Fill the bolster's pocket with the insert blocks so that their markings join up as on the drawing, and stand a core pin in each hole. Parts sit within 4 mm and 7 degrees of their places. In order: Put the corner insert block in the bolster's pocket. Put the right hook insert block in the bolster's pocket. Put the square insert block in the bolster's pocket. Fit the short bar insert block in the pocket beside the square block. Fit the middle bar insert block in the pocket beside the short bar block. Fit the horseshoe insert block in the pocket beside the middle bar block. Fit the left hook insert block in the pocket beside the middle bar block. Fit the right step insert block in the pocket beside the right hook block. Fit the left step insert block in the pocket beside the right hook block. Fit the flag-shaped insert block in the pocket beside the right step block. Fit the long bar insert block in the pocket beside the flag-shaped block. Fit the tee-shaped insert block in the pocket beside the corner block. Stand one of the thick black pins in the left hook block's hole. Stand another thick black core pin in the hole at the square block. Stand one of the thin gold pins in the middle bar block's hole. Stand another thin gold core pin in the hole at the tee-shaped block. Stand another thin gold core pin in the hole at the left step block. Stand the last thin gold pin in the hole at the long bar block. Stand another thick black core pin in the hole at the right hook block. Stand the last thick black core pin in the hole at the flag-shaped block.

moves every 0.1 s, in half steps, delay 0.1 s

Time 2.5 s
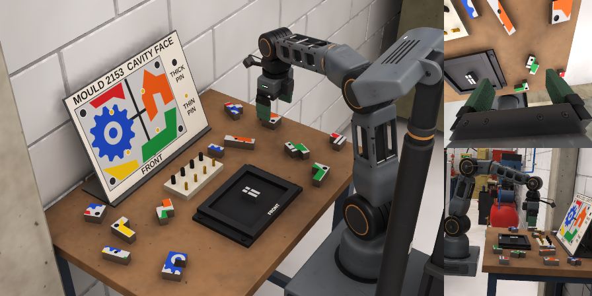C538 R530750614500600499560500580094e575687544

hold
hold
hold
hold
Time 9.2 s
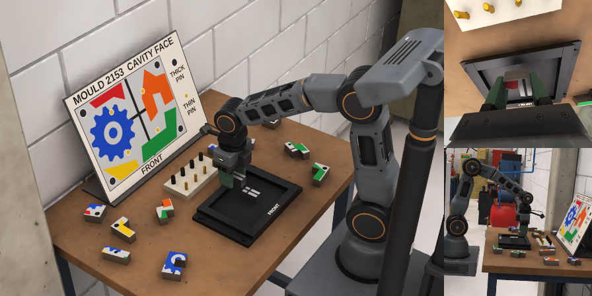C538 R501774571499600500559500581043e570687537

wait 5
R502502500
R502506500
R502508500
R500510500
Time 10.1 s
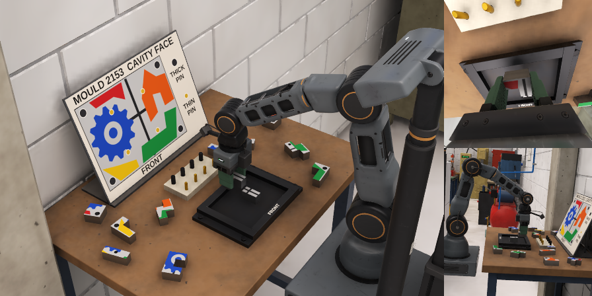C538 R501775571499600500559500581043e570687537

R500510500
R502510500
R502508498
R502508498
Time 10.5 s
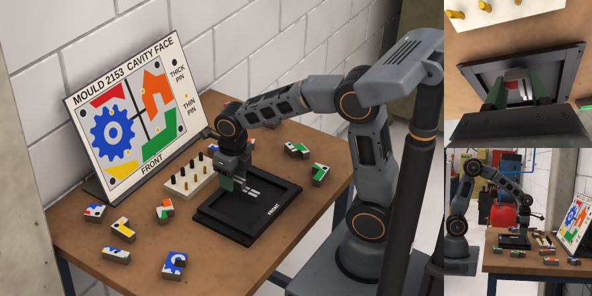C538 R501777571500600500559500581043e569687538

R500510500
R500510500
R500510502
R500510502
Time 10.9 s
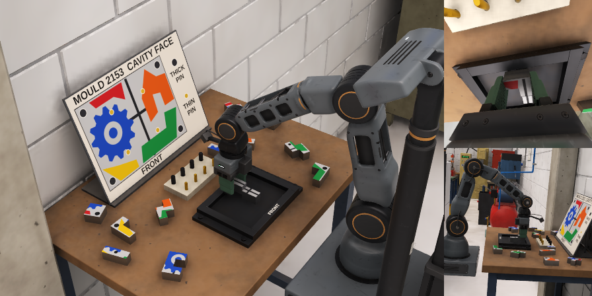C538 R501779571499600500559500581043e568687538

R500510502
R498506500
R498504500
R498504500500500500510
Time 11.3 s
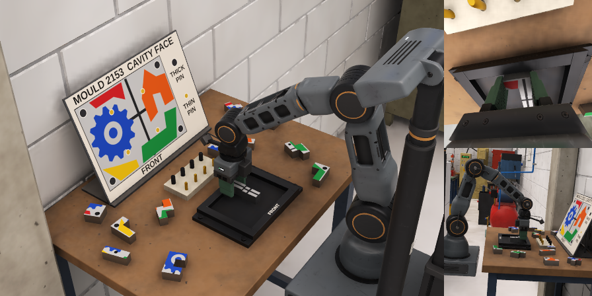C538 R501782571500600500559500581043e567687539

R500502500500500500506
hold
hold
hold
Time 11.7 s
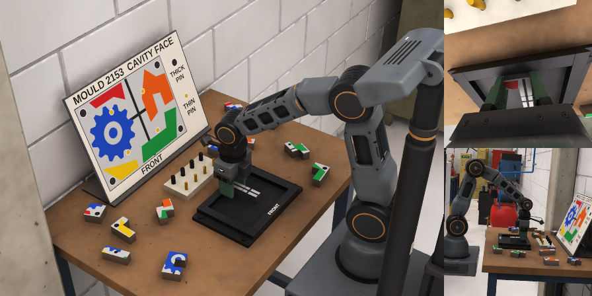C538 R501782571500600500559500581043e566687539

hold
hold
hold
R500492500
R500484500
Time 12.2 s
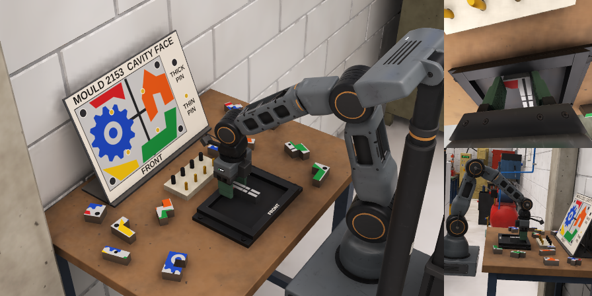C538 R501782571500600500559500581049e567687539

R502478502
R510478503500500500531
R529484508500498500500
R549494515
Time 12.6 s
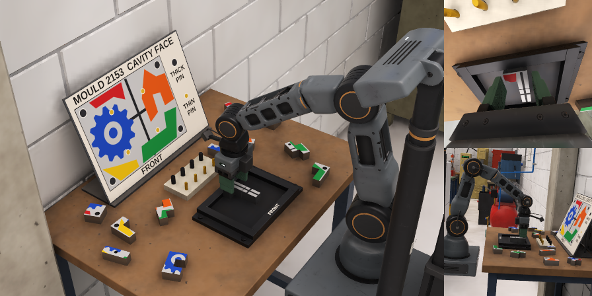C538 R504777572500600500558500581049e570686537

R572498521500496500500
R590500528502496498500
R604500531502496498500
R608500531500496498500
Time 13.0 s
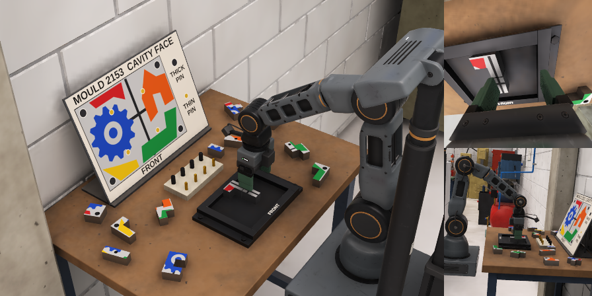C538 R522777577500600500556500583080e581685533

R606500531500494498500
R606500531
R606502531500496498500
R602504529500496498500
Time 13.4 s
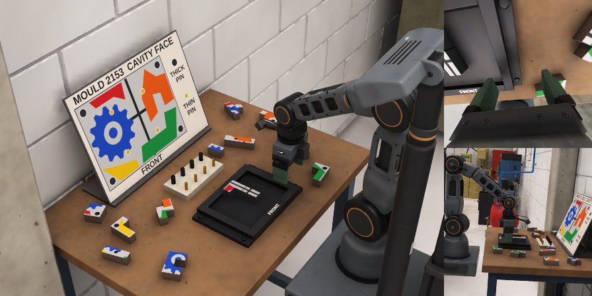C538 R544777583500600500554500584080e588685525

R590512526502496498500
R572518521502496498500
R545516515
R521508509500498498500
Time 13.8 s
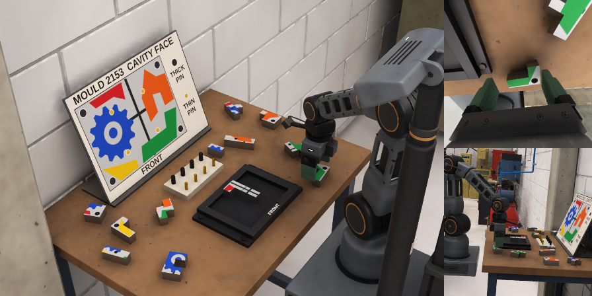C538 R558780587500600500551500586080e588686521

R508502503
hold
hold
hold
hold
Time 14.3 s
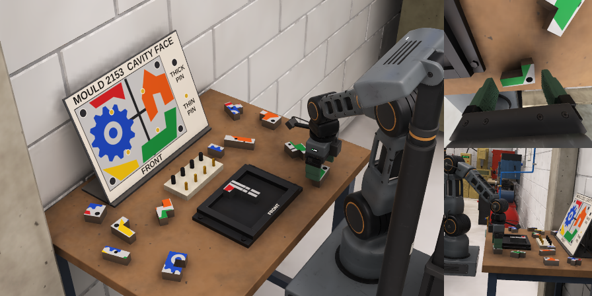C538 R560780588500600500551500586080e588686522

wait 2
R500508500
R498516498
R498520498
R498518500500500500492
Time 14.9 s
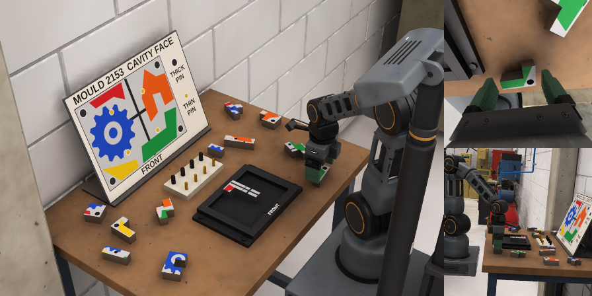C538 R559782588500600500551500586080e587685523

R500514500
R500508500
hold
hold
